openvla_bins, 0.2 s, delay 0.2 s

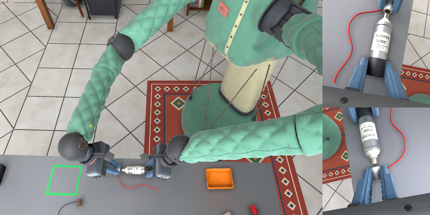R -162 220 948, 50 49 71, -3 83 -55, 15. L -44 224 948, -50 47 73, 2 -83 55, 29. Camera 933, -1 -56 -83

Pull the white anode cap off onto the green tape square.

127 126 125 128 128 128 20 128 128 128 128 128 128 49
